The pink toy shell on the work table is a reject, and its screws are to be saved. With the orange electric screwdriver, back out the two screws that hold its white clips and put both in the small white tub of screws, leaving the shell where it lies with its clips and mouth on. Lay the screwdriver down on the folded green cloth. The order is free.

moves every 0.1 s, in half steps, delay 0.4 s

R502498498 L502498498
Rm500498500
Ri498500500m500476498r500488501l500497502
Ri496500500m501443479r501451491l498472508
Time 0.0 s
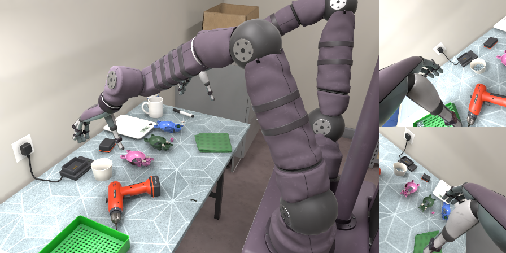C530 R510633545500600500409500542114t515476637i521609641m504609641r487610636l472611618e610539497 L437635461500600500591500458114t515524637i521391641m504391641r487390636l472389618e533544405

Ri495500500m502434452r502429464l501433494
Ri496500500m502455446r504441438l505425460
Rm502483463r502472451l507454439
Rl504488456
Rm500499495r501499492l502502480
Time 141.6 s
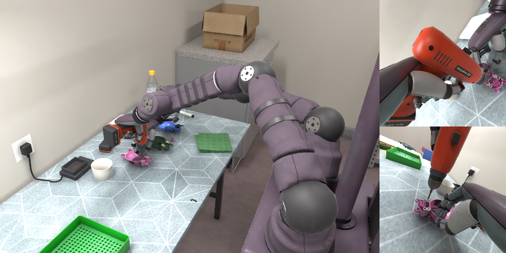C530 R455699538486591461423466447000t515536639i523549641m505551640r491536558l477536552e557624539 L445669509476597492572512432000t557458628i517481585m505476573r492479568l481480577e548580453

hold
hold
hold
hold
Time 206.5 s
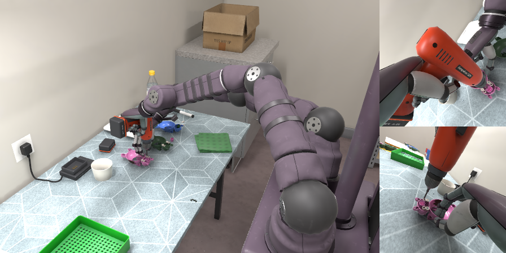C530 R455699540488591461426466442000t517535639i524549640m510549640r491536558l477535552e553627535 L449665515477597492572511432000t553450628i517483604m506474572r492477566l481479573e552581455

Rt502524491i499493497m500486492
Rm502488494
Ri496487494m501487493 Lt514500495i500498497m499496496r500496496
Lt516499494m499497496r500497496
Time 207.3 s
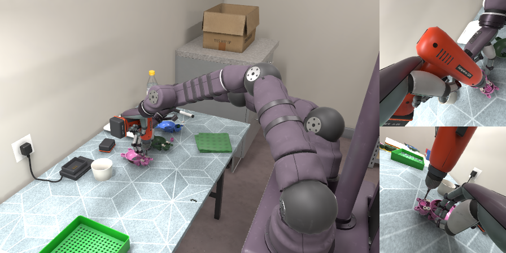C530 R455699540489591461426466442000t515535639i524551641m506549640r491536558l477535552e553627535 L449665515477597492572511432000t553450627i517482603m506474572r492477566l481479573e552581455

Lm499495499r498495499
hold
hold
hold
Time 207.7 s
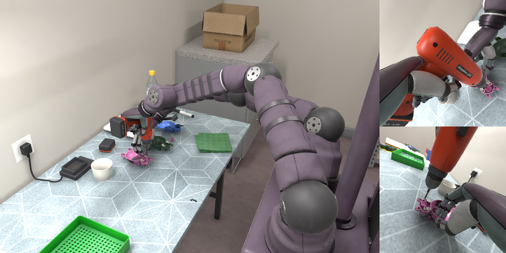C530 R455699539489591461426466442000t514535639i523550640m505549640r491536558l477535552e553627535 L449665515477597492572511432000t553450627i517480601m505475571r493477565l481479572e552581455

Lt514500495i500501493m501496497r500496497
Lt516499494i500502493
Lm501496497
Ri498488495 Li500501499r499496497
Lm499496498r498496497
Lm498496498r497496498
Lt516498493m497495498
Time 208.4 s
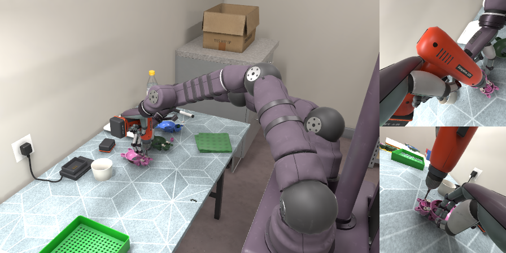C530 R455699539489591461426466442000t514535639i523550640m505549640r491536558l477535552e553627535 L449665515477597492572511432000t553450627i517480596m506474572r493477566l481479572e552581455

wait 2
Lt513499495i500501493m501496497r501496497
Lt516498493m502496497
Lr501496498
Lt516497493i500501498m501495498r500495499
Lm499495499r498495499
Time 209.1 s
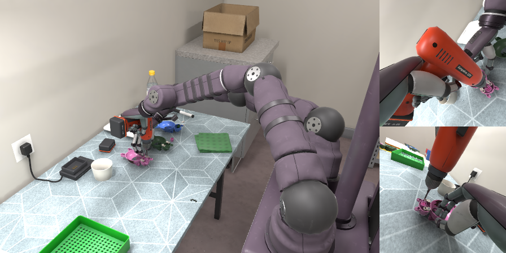C530 R455699539489591461426466442000t515535639i523550640m505549640r491536558l477535552e553627535 L449665515477597492572511432000t553450627i518480596m505474572r491477566l481479573e552581455

Lm498495499r497495500
Li499501500m497495500r496495500
hold
hold
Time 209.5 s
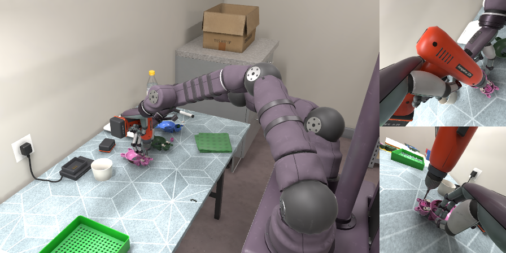C530 R455699539489591461426466442000t515535639i523550640m505549640r491536558l477535552e553627536 L449665515477597492572511432000t553450627i518480592m507474571r494477566l481479572e552581455

Lt512498495i500501493m501497496r501497495
Lt515498494r502497495
Lt516498493m501497495r502497494
Lt516497493i500501498r501496496
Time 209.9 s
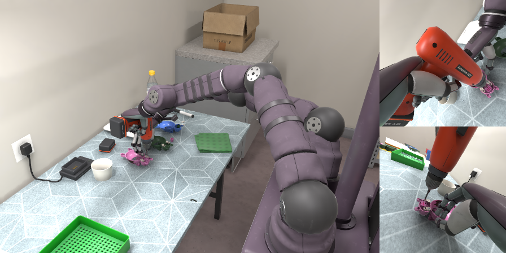C530 R455699539489591461426466442000t515535639i523550640m505549640r491536558l477535552e553627536 L449665515477597492572511432000t553449627i517480594m505474572r491477567l481479573e552581455

Lm499496498r499496497
Rt502524491i498489495 Lm498495499r497496499
Lt516496492m497494500r496495500
hold
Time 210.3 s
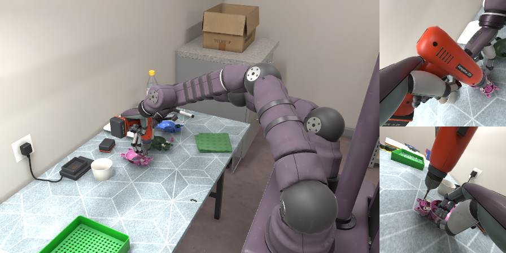C530 R455699539489591461426466442000t515535639i523550640m505549640r491536558l477535552e553627536 L449665515477597492572511432000t553450627i518479589m507475571r494478565l481479572e552581455

hold
Lt511497495i500500494m501496497r500496497
Lt514497493i500500493m502496496r501496496
Lt516497492
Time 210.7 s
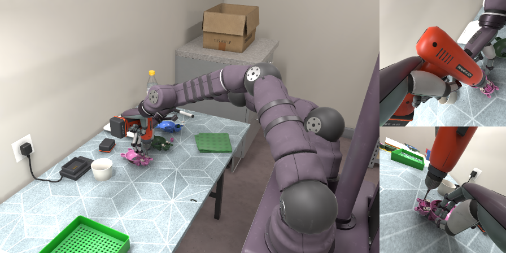C530 R455699539489591461426466442000t515535639i524550640m505549640r491536558l477535552e553627536 L449665515477597492572511432000t553449627i518479590m505474572r492477566l481479573e552581455

Li500501497
Lt515496492r499496498
Li500501499m498495498r498496499
hold
